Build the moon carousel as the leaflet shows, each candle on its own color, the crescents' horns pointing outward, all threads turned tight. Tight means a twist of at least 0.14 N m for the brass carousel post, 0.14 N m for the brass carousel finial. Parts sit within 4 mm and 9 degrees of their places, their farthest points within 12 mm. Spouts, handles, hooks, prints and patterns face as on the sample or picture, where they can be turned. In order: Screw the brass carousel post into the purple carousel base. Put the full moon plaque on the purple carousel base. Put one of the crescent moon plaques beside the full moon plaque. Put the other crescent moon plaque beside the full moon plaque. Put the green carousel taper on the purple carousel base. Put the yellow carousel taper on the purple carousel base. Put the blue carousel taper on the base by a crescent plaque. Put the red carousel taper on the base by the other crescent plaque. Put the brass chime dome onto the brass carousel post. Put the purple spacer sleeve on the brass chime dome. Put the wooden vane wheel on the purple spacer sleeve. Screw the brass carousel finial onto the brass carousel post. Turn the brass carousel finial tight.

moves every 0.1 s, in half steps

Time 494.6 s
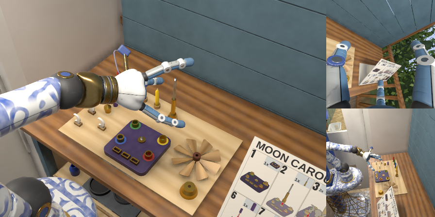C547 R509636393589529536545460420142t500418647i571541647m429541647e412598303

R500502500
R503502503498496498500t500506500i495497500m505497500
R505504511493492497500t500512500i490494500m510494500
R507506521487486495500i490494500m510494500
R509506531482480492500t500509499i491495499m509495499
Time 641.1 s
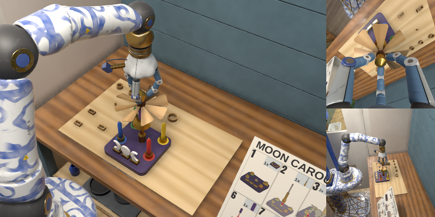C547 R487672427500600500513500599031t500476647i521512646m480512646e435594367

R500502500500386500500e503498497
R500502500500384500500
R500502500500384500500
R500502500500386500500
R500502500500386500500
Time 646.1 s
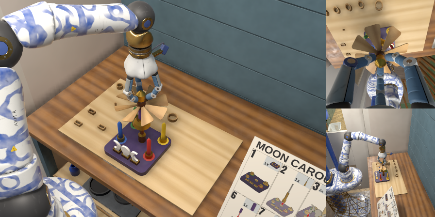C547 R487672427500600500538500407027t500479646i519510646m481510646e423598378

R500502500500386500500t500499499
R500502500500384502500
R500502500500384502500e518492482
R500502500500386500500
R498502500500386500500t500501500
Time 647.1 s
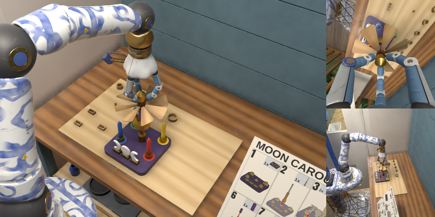C547 R487672427500600500554500584030t500477646i520512646m480512647e434594368

R500502500498384500500i501500500e505500497
R500502500498384500500t500499500
R500502500500386502500
R500502500500386502500
R500502500500386500500
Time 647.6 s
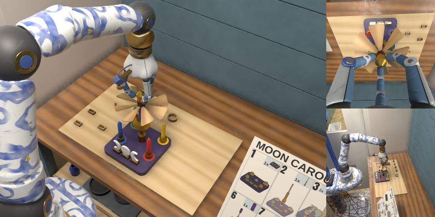C547 R487672427500600500450500587031t500476647i521512646m480512647e436593366

R500502500500386500500
R500502500500386500500
R500502500500384500500
R500502500500392500500
R500502500500434500500e498500500
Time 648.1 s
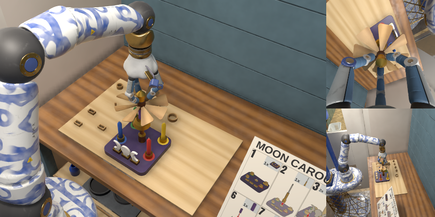C547 R487672427500600500400500503031t500476647i521512646m480512647e438593364

R500502500500478500500
R498502500
hold
Rt500503500i498499500m502499500
R500502500500502500500t500505500i496498500m504498500
R500502500500504500500m504498500
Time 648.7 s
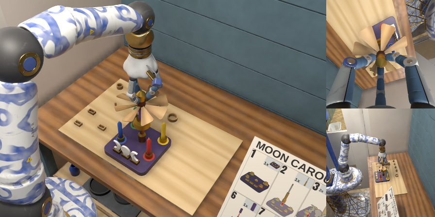C547 R487672427500600500400500500026t500480647i519511646m482511647e438593365

R500502500500506500500t500505500i496498500m504497500
R500502500500508500500t500501500i499500500m501500500
R500502500500522500500t500506497i492496496m508495496
R500502500500540500500t500512493i484491491m516490490
R500502500500570500500t500517491i478488487m521487486
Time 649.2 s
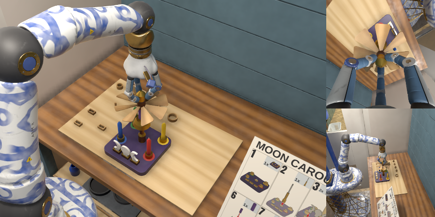C547 R487673427500600500403500525022t500482646i518509646m484510646e437593365

R500502498500594500500
R500500498500604500500i479489488m519488488
R500500500500608500500
R500500500500608500500
R500500500500608500500e488500509
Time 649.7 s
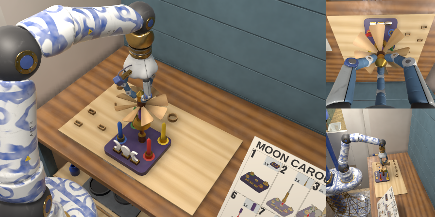C547 R487673426500600500468500595021t500482646i517509646m485510646e436593366

R500500500500606498500
R500500500500606498500
R500500500500608500500
R500500500500608500500
R500500502500606500500
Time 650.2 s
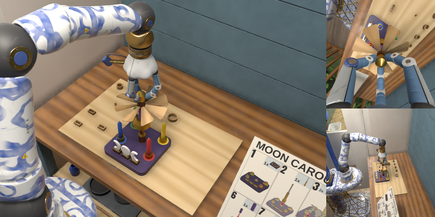C547 R487673426500600500564501577021t500482646i517509646m484509646e434594368

R500500502502606498500
R502500502502608498500e484504510
R502500500500608500500
R502500502500608500500
R502500502500606498500
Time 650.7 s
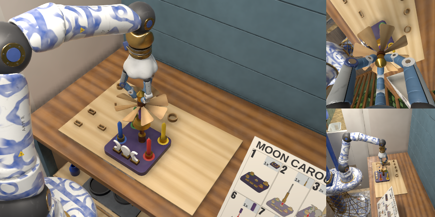C547 R487673427499600500599501486021t500482646i517509646m484509646e430595371

R502500500500596498500
R502500500500586498500i480491489m519487489
R502500500500572500500e485506514
R502500500500560500500
R502500502500554498500
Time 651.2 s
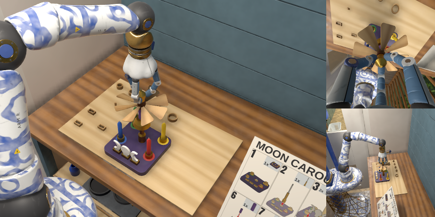C547 R487673426499600500570500428021t500482646i518507646m486511646e427596375

R502500502500554498500i478494488m517485488
R502500500500554500500i477495488m516483488
R504500499502550500500
R504500499502532498500i476497488m514481488
R504500499500512498500
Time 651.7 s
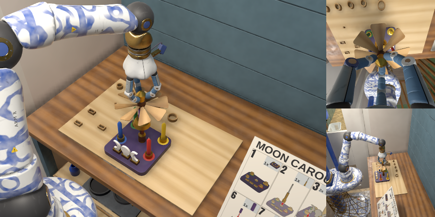C547 R487673427500600500532500405021t500482646i519506646m486512646e424597377

Ri475498488m514480488
hold
Rt500512495i482495492m513488492
R502498500t500504499i493499498m504495498
Rt500499500i501500500m500501500
R502498500t500499500i501501500m499500500
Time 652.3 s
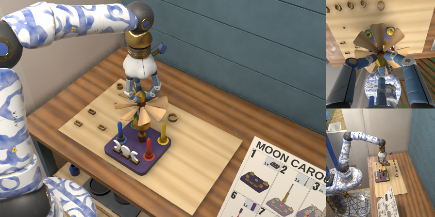C547 R487673427500600500532500405022t500482646i519506646m486512647e424598377

R500494500t500498499i501501499m499500499
R500482500t500498499i502501499m499500499
R500470498t500494499i504504500m494502499
R494462493504500499500t500489501i509508501m488505500
R489458486507500496500t500486501i510510501m486505500
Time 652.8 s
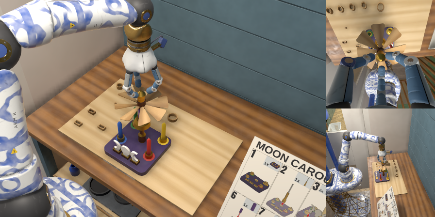C547 R486666426501600501532501405035t500475646i524510646m480515646e424596373

R487464478509500494500e493476440
R484476475509500494500m494502500e498476429
R479478472508500492500i502502500e535472390
R481490471505500495500e594478362
R486496474507500496500e622498366
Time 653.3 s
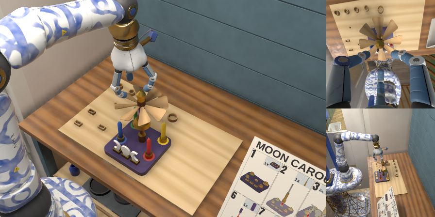C547 R482659420506599509532506405056t500464647i531517646m469518646e433589347

R485488477511500493500
R480480474510500492500
R479482470511498493500
R479484468511498493500
R478484466509500494500
